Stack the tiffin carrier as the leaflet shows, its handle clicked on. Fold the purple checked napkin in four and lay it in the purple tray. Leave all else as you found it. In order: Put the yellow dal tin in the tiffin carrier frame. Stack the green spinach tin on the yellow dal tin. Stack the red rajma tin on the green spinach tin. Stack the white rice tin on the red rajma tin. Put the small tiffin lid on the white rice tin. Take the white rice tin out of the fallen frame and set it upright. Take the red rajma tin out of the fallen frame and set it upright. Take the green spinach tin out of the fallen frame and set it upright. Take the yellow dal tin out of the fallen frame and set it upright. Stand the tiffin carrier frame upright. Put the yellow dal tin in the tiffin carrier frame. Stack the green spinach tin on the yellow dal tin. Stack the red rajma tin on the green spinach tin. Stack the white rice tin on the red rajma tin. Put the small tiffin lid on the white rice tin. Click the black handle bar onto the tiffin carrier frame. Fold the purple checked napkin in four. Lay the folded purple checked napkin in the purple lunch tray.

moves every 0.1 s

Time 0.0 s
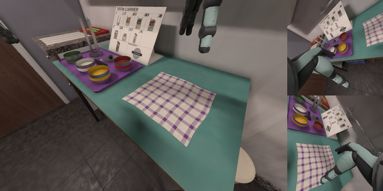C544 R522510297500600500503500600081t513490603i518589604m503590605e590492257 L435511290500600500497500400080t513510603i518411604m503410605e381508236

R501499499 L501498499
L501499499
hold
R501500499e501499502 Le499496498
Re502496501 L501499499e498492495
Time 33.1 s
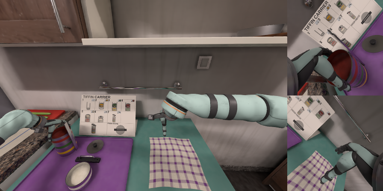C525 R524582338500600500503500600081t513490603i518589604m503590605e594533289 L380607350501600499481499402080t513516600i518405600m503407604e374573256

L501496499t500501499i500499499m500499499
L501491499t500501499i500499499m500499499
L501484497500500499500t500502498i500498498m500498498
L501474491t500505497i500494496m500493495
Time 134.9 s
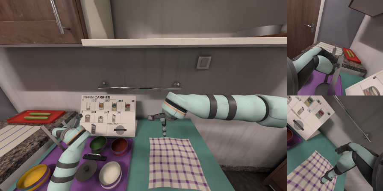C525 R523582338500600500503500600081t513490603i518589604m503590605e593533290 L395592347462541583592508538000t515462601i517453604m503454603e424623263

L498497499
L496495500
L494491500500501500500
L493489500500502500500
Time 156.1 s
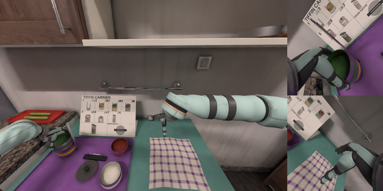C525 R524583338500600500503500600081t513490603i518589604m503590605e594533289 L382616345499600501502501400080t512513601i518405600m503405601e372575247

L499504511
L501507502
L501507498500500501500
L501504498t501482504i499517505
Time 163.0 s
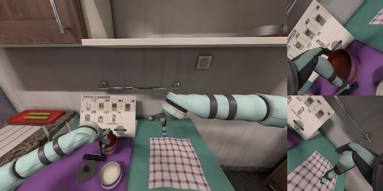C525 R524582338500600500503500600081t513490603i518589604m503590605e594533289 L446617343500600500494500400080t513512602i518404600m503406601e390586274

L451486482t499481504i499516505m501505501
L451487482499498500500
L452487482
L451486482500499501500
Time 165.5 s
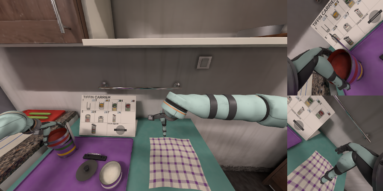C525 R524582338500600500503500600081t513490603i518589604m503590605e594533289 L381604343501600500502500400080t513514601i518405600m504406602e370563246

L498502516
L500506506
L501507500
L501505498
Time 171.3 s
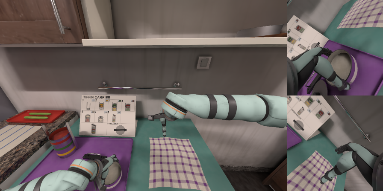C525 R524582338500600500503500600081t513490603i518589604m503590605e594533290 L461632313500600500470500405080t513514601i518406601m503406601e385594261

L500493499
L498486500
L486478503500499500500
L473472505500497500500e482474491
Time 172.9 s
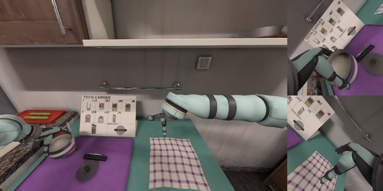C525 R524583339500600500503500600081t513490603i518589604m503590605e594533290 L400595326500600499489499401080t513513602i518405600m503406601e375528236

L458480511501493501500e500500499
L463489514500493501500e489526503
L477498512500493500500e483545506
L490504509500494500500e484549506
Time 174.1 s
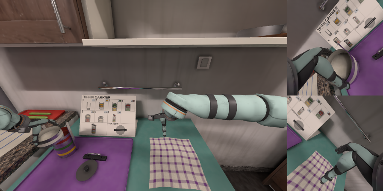C525 R524582338500600500503500600081t513490603i518589604m503590605e594533289 L384592333500600500502500400080t513513602i518405600m504406601e370542237

hold
Lt499484503i499520505
hold
hold
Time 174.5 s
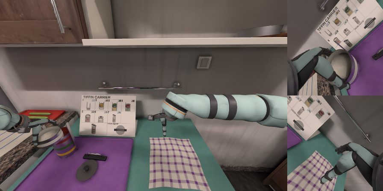C525 R524582338500600500503500600081t513490603i518589604m503590605e594533289 L384592333500600500502500400080t513513601i518405600m504406602e370542237

L499498504
L498498512500499501500
L497498520
L496498525499500502500
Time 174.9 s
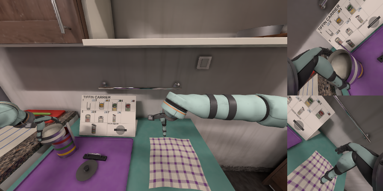C525 R524582338500600500503500600081t513490603i518589604m503590605e594533289 L382592340500600499502499400080t513513601i518405601m504406602e370552243

L496499524
L498501520
L499505511500500501500
L500507502
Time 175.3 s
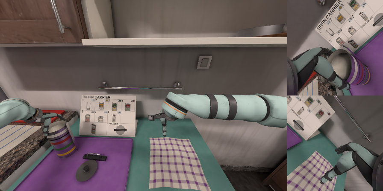C525 R524582338500600500503500600081t513490603i518589604m503590605e594533289 L381595347498600497502497400080t513513601i518405601m504406602e372560252

L500506499t500485503m500507501
L501504498
hold
hold
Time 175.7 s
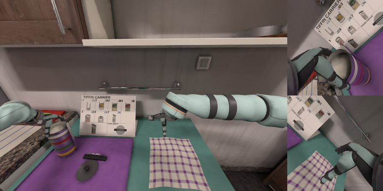C525 R524582338500600500503500600081t513490603i518589604m503590605e594533290 L381596348498600499502499400080t513513601i518405600m503406601e372561253

L500501499
hold
Lt498488503i499515504m500505501
Lt500496501i500505502m500502501
Lt500501500i500499500m500499500
L501499499t500501499i500499499m500498499
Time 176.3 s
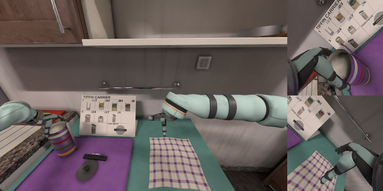C525 R524582338500600500503500600081t513490603i518589604m503590605e594533290 L380596348498600498502499400080t513516601i518403600m503405601e372562253

L501497499t500502499i500499499m500498498
L501492498i500498499m500498498
L501485497t500504497i500494496m500494496
L503475493t500507495m500495497
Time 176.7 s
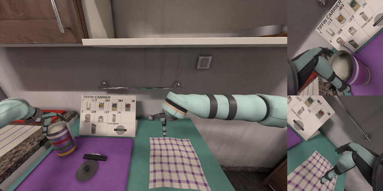C525 R524582338500600500503500600081t513490603i518589604m503590605e594533289 L381592347498600498502498400080t513518599i518400597m503401598e372560253

L505469485t499503499i499503502m500500502
L508477470t500496502i499510507m500508506
L511490457t500489506i500511507m500510507
L513497457t500489506i500513506m500512505
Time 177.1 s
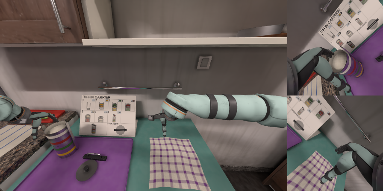C525 R524582338500600500503500600081t513490603i518589604m503590605e594533289 L385585334497600498502498400080t513515601i518408603m503407604e370546241

L516500463i500514503m500512502e525416473
L518503466t500495502i500511502m500511501
L522511468t500492501i500509500m500512500
L528522474500501499500t500490501i500510500m500513500
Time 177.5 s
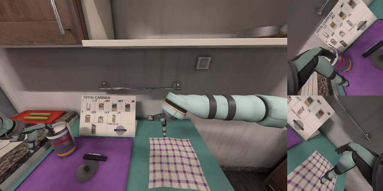C525 R524583339500600500503500600081t513490603i518589604m503590605e593533290 L393590321497600498502499400071t512506604i518422605m503422605e381516232

L531530485500503499500i500512500m500512500
L532534494499503499500t500490500i500511500m500510500
L529531499500502499500t500488500i500505500m500505500
L525526500501502499500t500488500i500503500m500503500e465577505
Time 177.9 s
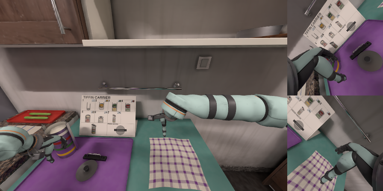C525 R524583339500600500503500600081t513490603i518589604m503590605e594533290 L407604319498600498498498400047t512493605i518433605m503433605e377524236

L524526500t501496500i500504500m500502500e465602502
L527530501501502499500i500501500
L532533502501503499500t501500500m501500500
L532532502t500488499i500506499m500503499
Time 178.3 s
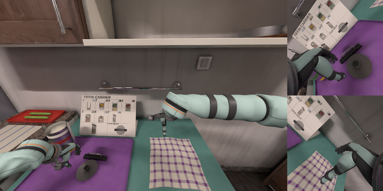C525 R524582338500600500503500600081t513490603i518589604m503590605e594533290 L419618320500600499495499400043t513490605i518435605m504434605e369562240

L528526501500502500500t500498500i500499500m500500501
L519516500t499499500m500500501
L510508499m500499500
L504503498t500501500i500499500
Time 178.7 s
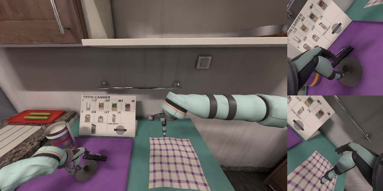C525 R524582338500600500503500600081t513490603i518589604m503590605e594533289 L426625320499600499494499400039t513487605i518434605m504435605e371575245

hold
hold
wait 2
L500498499
L500498500
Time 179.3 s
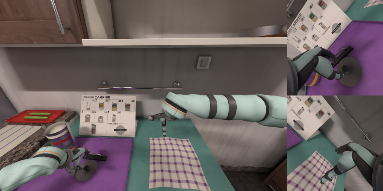C525 R524582338500600500503500600081t513490603i518589604m503590605e594533289 L426625321499600499494499400039t513487604i518434605m504435605e371575245

hold
hold
L501504499
L501511499t500498500i500502500m500501500
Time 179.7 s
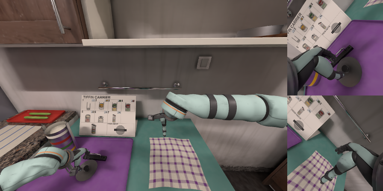C525 R524582338500600500503500600081t513490603i518589604m503590605e594533289 L426627321499600499494499400039t513487604i518435605m504435605e371576245

L500517498501501499500t500494500i500503500
L500519499t500498500i500502500m500502500
L501517499500500500500t500496500i500502500m500501500
L501513499t500501500i500501500m500502500
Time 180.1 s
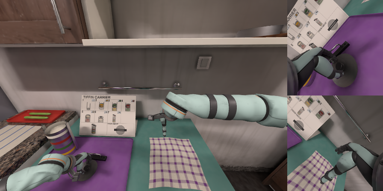C525 R524582338500600500503500600081t513490603i518589604m503590605e594533289 L426635321500600500493500400033t513483605i518437605m504436605e372582244

L501507499
Lt500501500
hold
Lt500497500i500502500m500502500
Lt500495500i500505500m500504500
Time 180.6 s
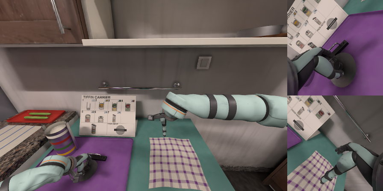C525 R524582338500600500503500600081t513490603i518589604m503590605e594533290 L426637321500600500493500400031t513483605i518439605m504438605e373583244

L500498499t500495500
Lt500495500i500505500m500504500
Lt500495500i500505500m500504500
Lt500496500i500505500m500504500
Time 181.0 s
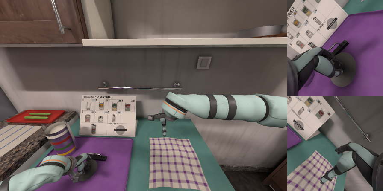C525 R524582338500600500503500600081t513490603i518589604m503590605e594533289 L426637321500600500493500400021t513478605i518444605m504443605e373583244

Lt500501500i501500500m500504500
Li500499500m500504501
Lm500504501
Lm500505500
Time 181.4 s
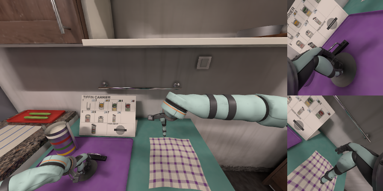C525 R524582338500600500503500600081t513490603i518589604m503590605e594533289 L426637321500600500493500400021t513479605i518443606m504448606e373583244

Lt500495499i500503499m500501499
Lt501489497i500507498m500502498
Lt501488497
Li500506499m500503499
Lt500489497i499508498m500504498
Lt501487496i499509497
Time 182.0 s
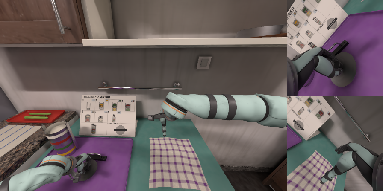C525 R524582338500600500503500600081t513490603i518589604m503590605e594533289 L426637321500600500493500400017t513476604i518445605m503448605e373583244

hold
L501497499t501486496i500509497
L501492498
L500485498
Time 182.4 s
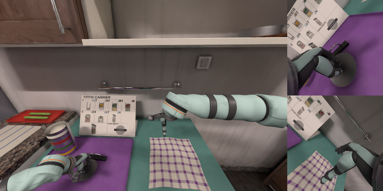C525 R524582338500600500503500600081t513490603i518589604m503590605e594533289 L426635320500600500493500400017t513476604i518445605m503448605e373582244

L498474498
L494463498
L487458498500499501500t501486496i499510497m500504499
L481457499500498500500t502484495i499511496m500505498
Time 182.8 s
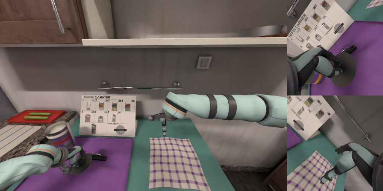C525 R524582338500600500503500600081t513490603i518589604m503590605e594533289 L421619320500600500494500400016t513476604i518445605m503448605e369569243

L477457500500498500500t502482494i499513496m501506498
L476457501500498500500t502481494e499451487
L477459500500498500500e505444487
L479462499e521414490
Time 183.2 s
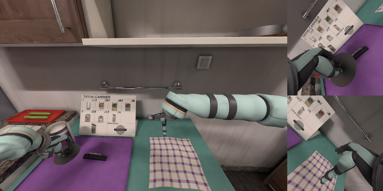C525 R524582338500600500503500600081t513490603i518589604m503590605e594533289 L411602320501600500497500400016t513476604i518446605m504448605e370545237

L478462501500498501500e533410493
L474459503500497501500
L470464508501498500500
L464473514501498500500
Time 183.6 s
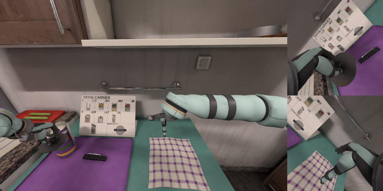C525 R523583339500600500503500600081t513490603i518589604m503590605e593533290 L398586324500600500500500400016t513476604i518446605m504448605e380518233

L463485519
L467495522500499500500
L475499517
L484499509500499501500
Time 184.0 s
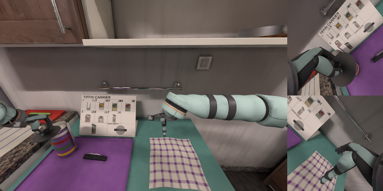C525 R524583338500600500503500600081t513490603i518589604m503590605e594533289 L385585332501600500501500400016t513476604i518446605m504448605e374532236

L493499503
hold
hold
hold
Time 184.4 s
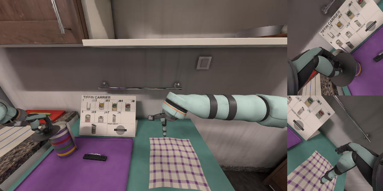C525 R524583338500600500503500600081t513490603i518589604m503590605e594533289 L384585333500600500502500400016t513476604i518446605m504448605e371539237

hold
hold
L500498497
L501498496
Lt503481494
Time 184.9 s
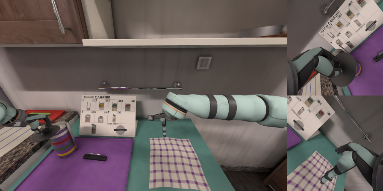C525 R524583338500600500503500600081t513490603i518589604m503590605e594533289 L384585333500600500502500400016t513476604i518446605m504448605e371538237

hold
L500498497
hold
L500498499
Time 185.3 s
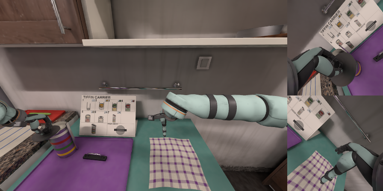C525 R524583338500600500503500600081t513490603i518589604m503590605e594533289 L384585333500600500502500400016t513476604i518445605m504448605e371537237

L499498505
L497498513500500499500
L496499521500500498500
L495500525
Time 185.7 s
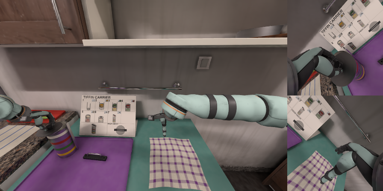C525 R524583339500600500503500600081t513490603i518589604m503590605e594533290 L382585341502600500502500400016t513476604i518445605m504448605e370550244

L496500524501500499500
L498502519i499514495m500505498
L500505509
L500508502
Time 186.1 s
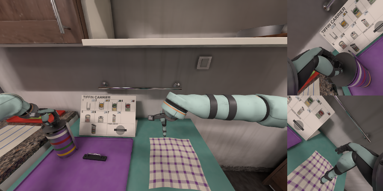C525 R524583338500600500503500600081t513490603i518589604m503590605e594533289 L381588348503600500502500400016t513476604i518445605m504448605e372558252

L500507499
L501504498
hold
hold
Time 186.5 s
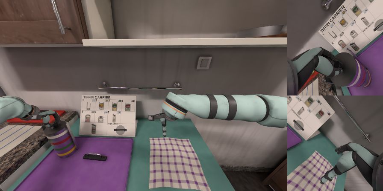C525 R524583338500600500503500600081t513490603i518589604m503590605e594533289 L381590348503600500502500400016t513476604i518445605m504448605e372559252

L501498499
hold
hold
L501498500
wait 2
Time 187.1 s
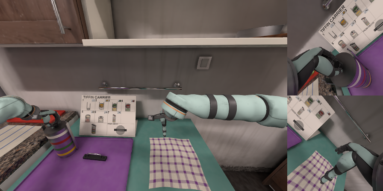C525 R524583338500600500503500600081t513490603i518589604m503590605e594533289 L381590348503600500502500400016t513476604i518445605m504448605e372560253

hold
Lt501487496i499509497m500503499
Lt500497500i500502500m500501500
Lt500501500i500499500m500499500
Lt500501500i500499500m500498500
Lt500501500i500498500m500498500
Lt500502500i500498500m500497500
Lt500507500i500493500m500492500
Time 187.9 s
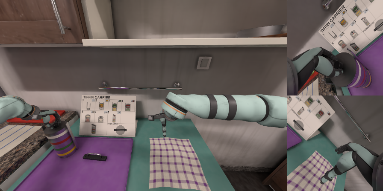C525 R524583338500600500503500600081t513490603i518589604m503590605e594533289 L381590348503600500502500400022t513479605i518442605m504445605e372560253

Lt500512500i500488500m500486500
Li500490500
hold
Li499498500
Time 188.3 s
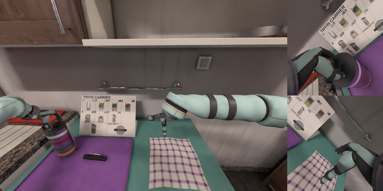C525 R524583338500600500503500600081t513490603i518589604m503590605e594533289 L381590348503600500502500400045t513490605i518431605m503432605e372560253

Lm500499500
hold
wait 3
L501492498
L501484498
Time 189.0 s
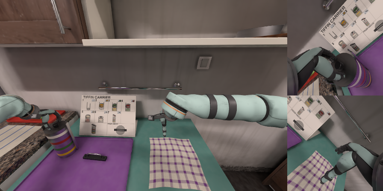C525 R524583338500600500503500600081t513490603i518589604m503590605e594533289 L381588348503600500502500400046t513490605i517431605m503432605e372559253

L503474496
L508467491
L517474478
L526488467
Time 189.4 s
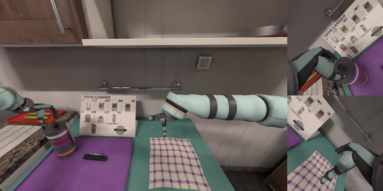C525 R524583338500600500503500600081t513490603i518589604m503590605e594533289 L386578342502600501502501400046t513490605i517431605m503432605e371552249

L532500465
L536509468t500499500
L537520477499502500500t500494500i500503500m500502500
L537528487499504500500t500498500i500502500
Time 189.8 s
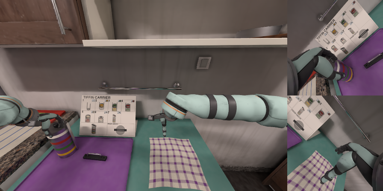C525 R524583339500600500503500600081t513490603i518589604m503590605e594533290 L401584331501600500500500400043t513488605i517432605m503432605e370541240

L535533496499504500500t500494500i500504500m500502500
L533535500500504500500t499500500i500502500
L532536502500504501500i500501500m500501500
L531536503500504501500t500501500
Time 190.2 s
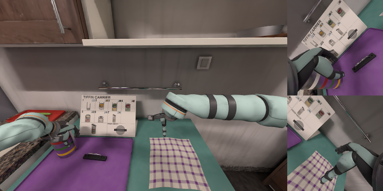C525 R524583338500600500503500600081t513490603i518589604m503590605e594533289 L416601332500600500494500400039t512487605i517435606m504434605e370556247

L529537504t500501500
L526538505500501500500
L522537506
L519533507
